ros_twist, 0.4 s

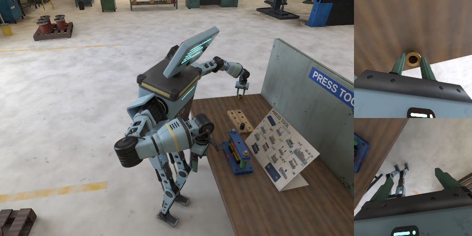R 345 -350 314, 0 1 -100, 0 -100 -1, 110. L 271 786 35, 0 0 -100, -99 -12 0, 39. Base. Camera 582 -1029 1087, -37 71 -60, 89 46 0

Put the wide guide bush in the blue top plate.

right_twist: {linear: {x: 0.000, y: 0.000, z: 0.000}, angular: {x: 0.00, y: 0.00, z: 0.00}}
right_gripper: {position: 0.110}
left_twist: {linear: {x: 0.003, y: -0.018, z: 0.059}, angular: {x: 0.00, y: 0.00, z: -0.03}}
left_gripper: {position: 0.029}
cmd_vel: {linear: {x: 0.000, y: 0.000}, angular: {z: 0.000}}
